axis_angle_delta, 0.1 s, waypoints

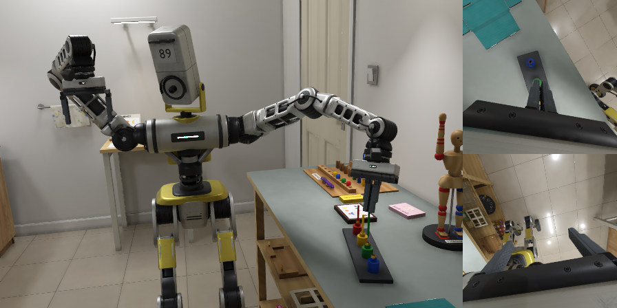R 282 -289 398, 0 0 -100, 0 -100 0, 110. L 580 452 156, 27 -27 -93, -70 -71 0, 4. Base. Camera 1483 -9 559, -96 11 -24, 13 99 -5

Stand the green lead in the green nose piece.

right position: 0.1 0.1 0.0
left position: -0.1 0.1 -3.3; gripper: 0.0
base: 0.0 0.0 0.0
